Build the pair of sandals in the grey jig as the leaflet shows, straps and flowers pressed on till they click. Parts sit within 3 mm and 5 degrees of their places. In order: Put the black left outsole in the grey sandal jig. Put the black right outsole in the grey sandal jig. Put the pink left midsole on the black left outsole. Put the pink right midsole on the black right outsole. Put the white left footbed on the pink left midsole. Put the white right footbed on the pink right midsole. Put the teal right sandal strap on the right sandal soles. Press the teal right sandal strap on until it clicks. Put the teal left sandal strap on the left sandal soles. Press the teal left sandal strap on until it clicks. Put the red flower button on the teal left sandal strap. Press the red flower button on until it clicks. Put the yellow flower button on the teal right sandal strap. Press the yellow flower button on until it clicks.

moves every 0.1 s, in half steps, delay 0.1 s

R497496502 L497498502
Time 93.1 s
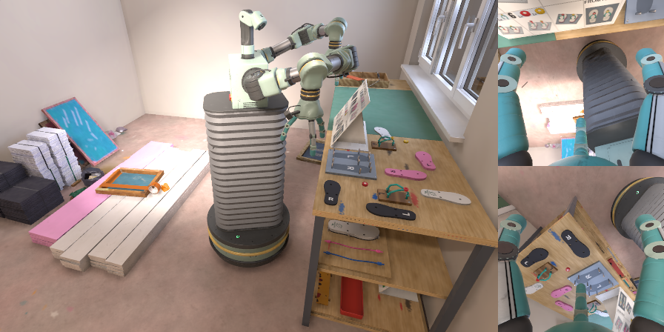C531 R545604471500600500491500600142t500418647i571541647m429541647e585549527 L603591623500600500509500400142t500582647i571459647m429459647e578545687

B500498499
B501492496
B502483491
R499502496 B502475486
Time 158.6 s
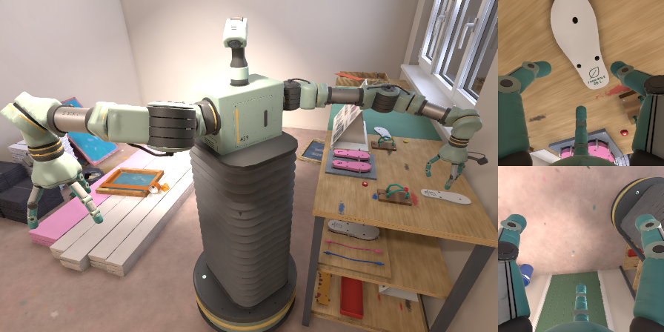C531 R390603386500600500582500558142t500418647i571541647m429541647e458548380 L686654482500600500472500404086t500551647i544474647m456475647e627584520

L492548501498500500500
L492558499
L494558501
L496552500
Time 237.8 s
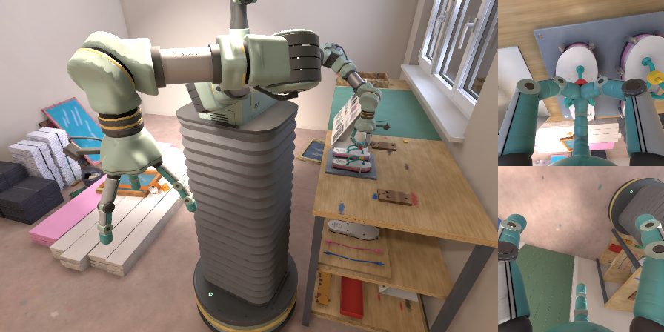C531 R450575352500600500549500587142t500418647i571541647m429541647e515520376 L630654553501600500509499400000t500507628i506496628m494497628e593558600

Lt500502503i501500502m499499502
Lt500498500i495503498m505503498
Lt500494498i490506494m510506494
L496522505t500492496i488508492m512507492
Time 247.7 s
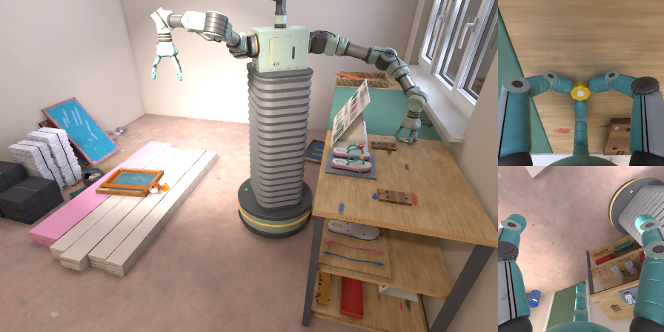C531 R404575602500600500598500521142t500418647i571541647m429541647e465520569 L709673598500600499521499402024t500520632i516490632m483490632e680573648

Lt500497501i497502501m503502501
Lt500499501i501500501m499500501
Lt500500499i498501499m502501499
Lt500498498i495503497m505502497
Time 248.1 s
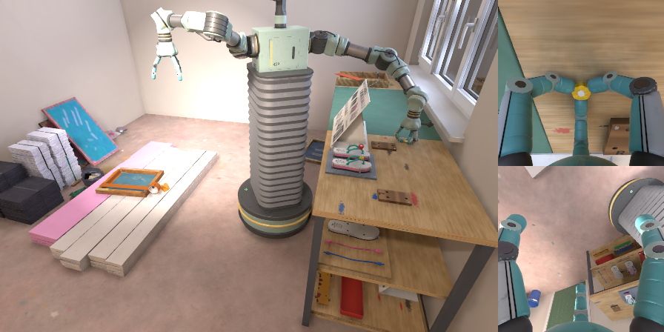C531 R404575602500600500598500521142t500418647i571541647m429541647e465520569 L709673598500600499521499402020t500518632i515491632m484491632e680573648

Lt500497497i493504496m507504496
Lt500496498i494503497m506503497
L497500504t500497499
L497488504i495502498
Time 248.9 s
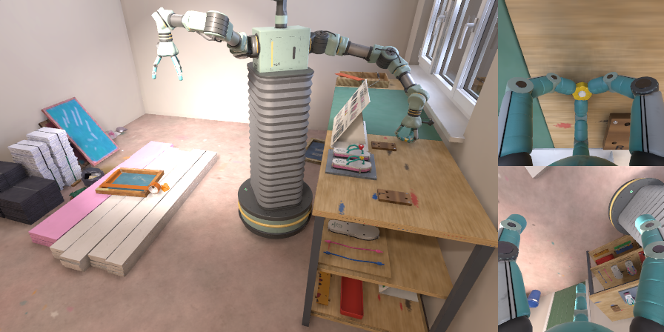C531 R405575602500600500598500521142t500418647i571541647m429541647e465520569 L709670598500600500521500402019t500518631i514492631m485491631e681571649

L487382493
L470378480e511436516
L444400460e504452495
L420432439502498499500e495466466
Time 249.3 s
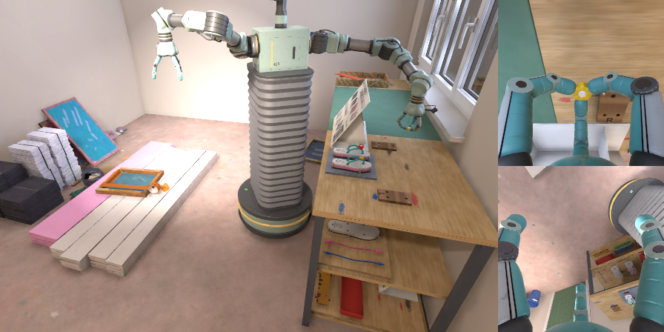C531 R405575602500600500598500521142t500418647i571541647m429541647e465520569 L707651596500600499521499402019t500518631i514492631m485491631e684561655

L401464425
L391484416
L389492415500498500500
L389496415
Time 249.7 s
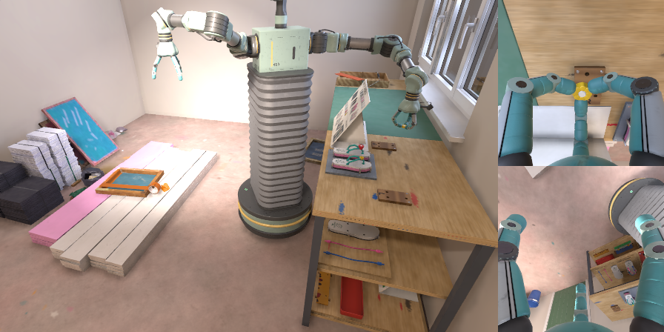C531 R405575602500600500598500521142t500418647i571541647m429541647e465520569 L691645584501600500522500402019t500518631i514492631m485491631e683557649

L390498417499498503500
L387498416499498503500
L389498415
L389498415500498500500
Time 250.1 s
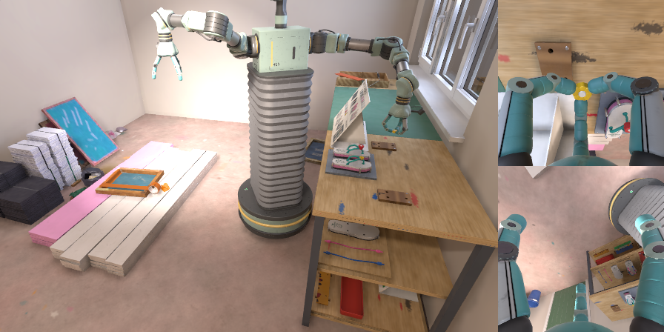C531 R405575602500600500598500521142t500418647i571541647m429541647e465520569 L673645569500600500523500403019t500518631i514492631m485491631e678557636

L389498415
L389498415500498500500
L389498415
L390496417498498501500
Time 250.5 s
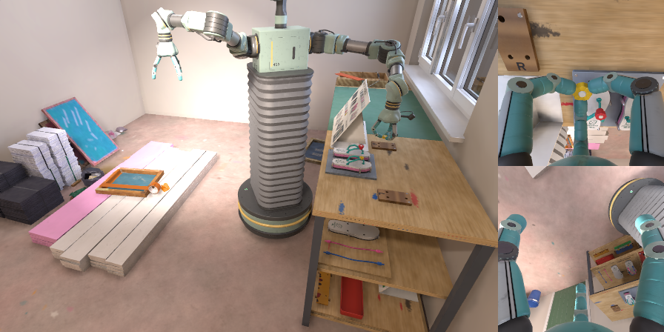C531 R404575602500600500598500521142t500418647i571541647m429541647e465520569 L654645555500600501524501403019t500518631i514492631m485491631e669559621

L390496417497498499500
L391496416m505504497
L392500418500498500500
L397502422500498500500
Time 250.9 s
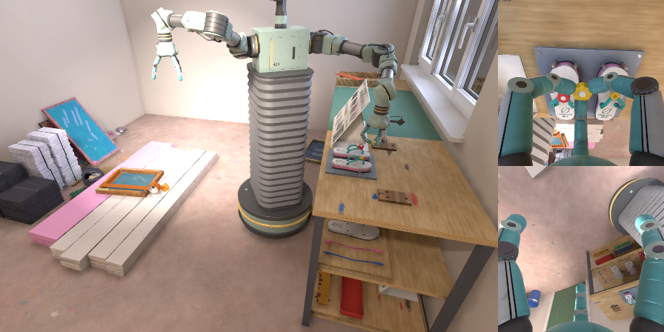C531 R404575602500600500598500521142t500418647i571541647m429541647e465520569 L636645540500600500525500403019t500519631i514492631m485491631e656561606

L414508436
L442516457
L469518478498498501500
L489514492
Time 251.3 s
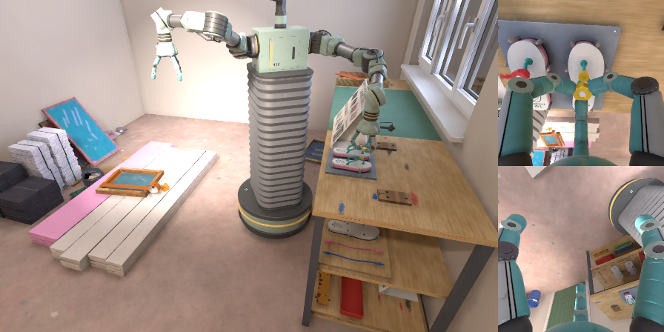C531 R404576601500600500598500521142t500418647i571541647m429541647e465520569 L623647530500600501526500403019t500519631i514492631m485492631e641564595

hold
hold
hold
hold
hold
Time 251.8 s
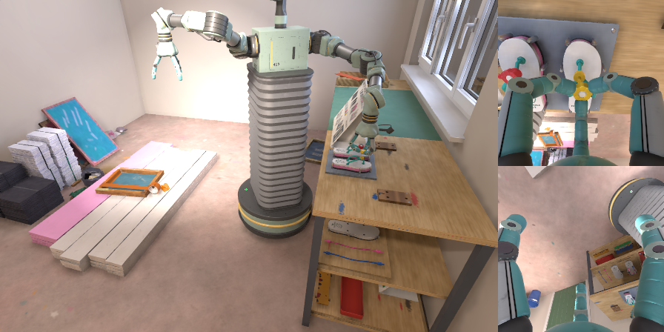C531 R404575602500600500598500521142t500418647i571541647m429541647e465520569 L622649529500600500527500404019t500519631i514492631m485492631e638566594

hold
L504496507
hold
hold
hold
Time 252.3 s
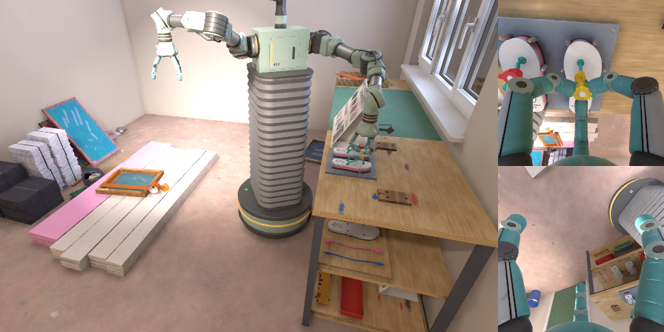C531 R404575602500600500598500521142t500418647i571541647m429541647e465520569 L622649529500600500527500404019t500519631i514492631m485492631e639566594

hold
L500510504
L501520506501500497500t500496498i496503498m505504498
L502526508
L504522507499498498500
L503516505
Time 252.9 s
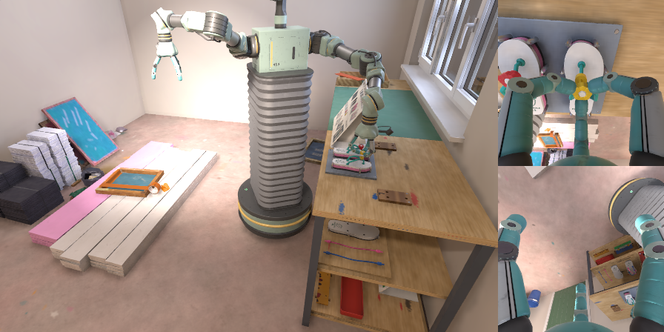C531 R404575602500600500598500521142t500418647i571541647m429541647e465520569 L622651530501600500527500404019t500518631i514492631m484492632e638567594

L503512505
L502510503
L502508503
hold
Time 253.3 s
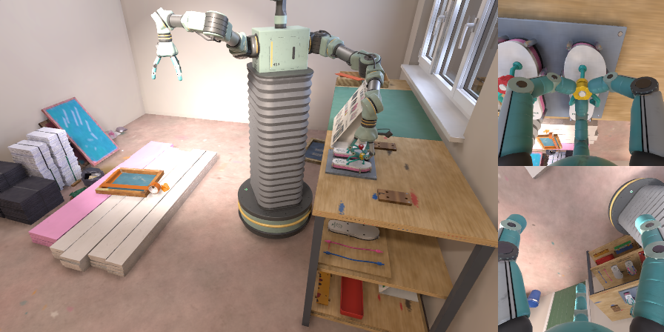C531 R404575602500600500598500521142t500418647i571541647m429541647e465520569 L622654530501600500528500404019t500518631i514493631m484492632e638569594

L500502504
hold
hold
hold
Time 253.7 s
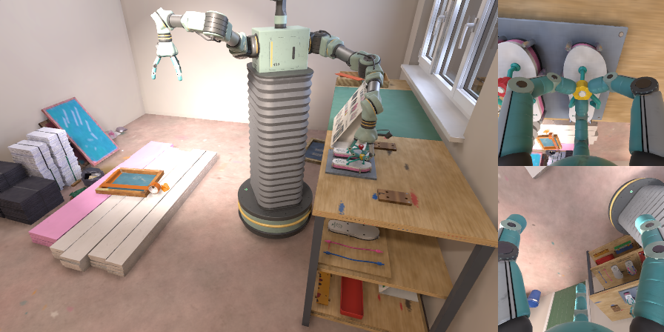C531 R404575602500600500598500521142t500418647i571541647m429541647e465520569 L622655530501600500528499404019t500518631i514493631m485492632e638570594

Lt500498499i498501499m503502498
Lt500500499i499500500m501500500
L502496503t500502500i501499500m499499500
Lt500503500i502499500m497499500
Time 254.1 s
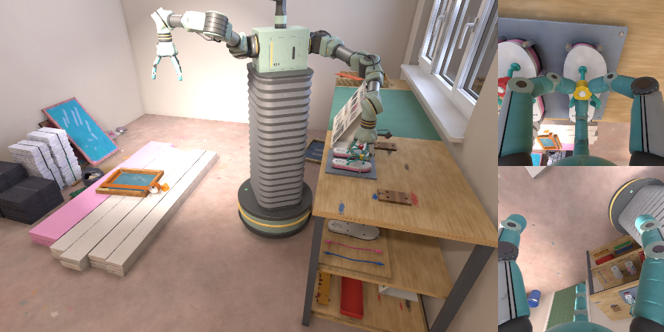C531 R404575602500600500598500521142t500418647i571541647m429541647e465520569 L622655530501600500528499404019t500519632i514492632m484492632e638570594

Li503499500m497499500
hold
Li503498500m499499500
Lm499499500
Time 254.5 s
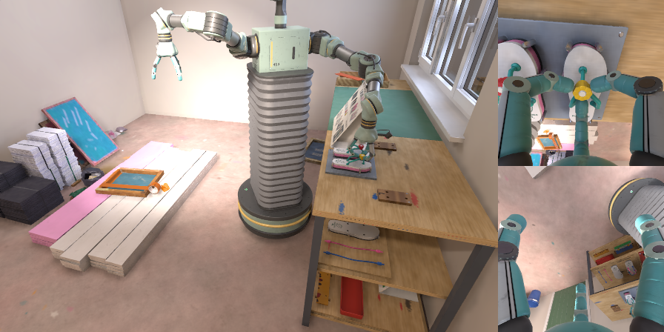C531 R404575602500600500598500521142t500418647i571541647m429541647e465520569 L622655530501600500528500404026t500522632i517491632m481490632e638570594

Lt500500501i502498501
hold
L499494503501500502500t500500501
L499488503m500499500
L499482503
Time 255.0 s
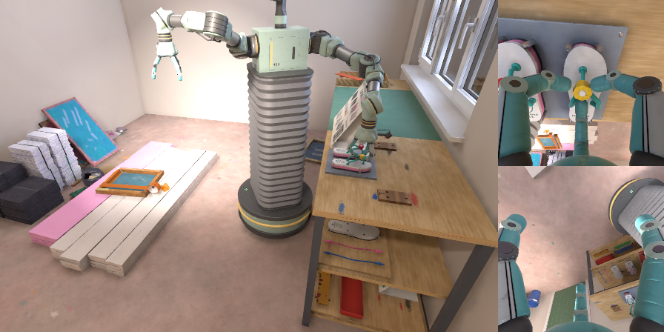C531 R404575602500600500598500521142t500418647i571541647m429541647e465520569 L622655530500600500528500404028t500522633i519489633m481490632e638570594

L501480502
L502484503t500491500i493504500m507504500
L502488503t500497499i497501499m503502499
Lt500492495i489506493m510506494
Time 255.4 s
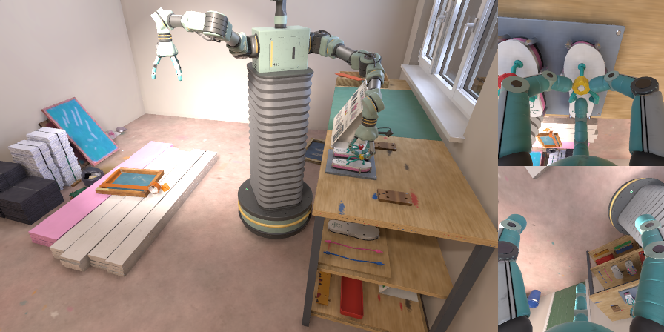C531 R404575602500600500598500521142t500418647i571541647m429541647e465520569 L622652530500600500528500404021t500518633i517491633m483491632e638568594

Lt500497500i496502500m504502500
hold
Lt500499502i499501503m501500503
L500500504t500497501i498501501m503501501
L500508504t500493496i491505494m509505494
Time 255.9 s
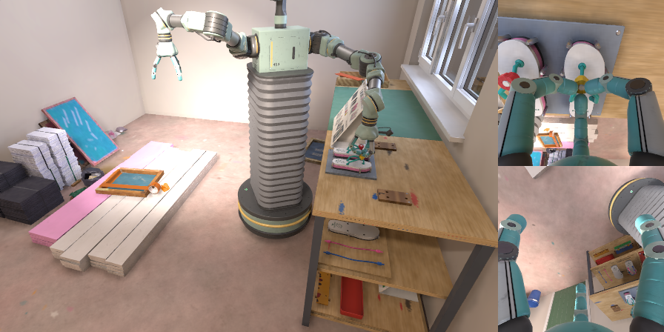C531 R404575602500600500598500521142t500418647i571541647m429541647e465520569 L622652530500600500528500404011t500514632i512493632m488493632e638568594

L500516504t500498500i498501500m502501500
L500520504t500495497i493504495m507504495
L500522504t500502502i502499502m498499502
L500528504t500499500i497501499m502502499
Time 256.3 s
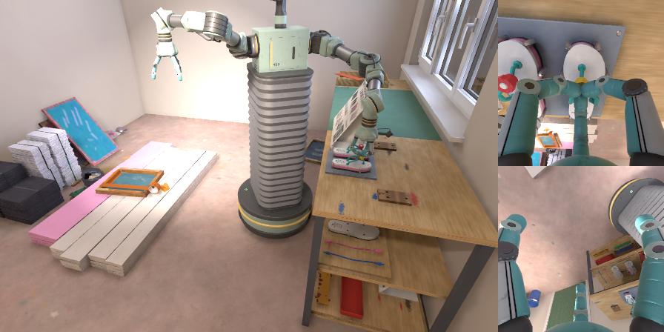C531 R404575602500600500598500521142t500418647i571541647m429541647e465520569 L622653530500600500528500404001t500509630i507496630m493496630e638569594

L500530504t500496498i494503496m506504496
Lt500493496i490506493m510506493
Lt500493496i488506492m511507492
Lt500492496i488507492m512507492
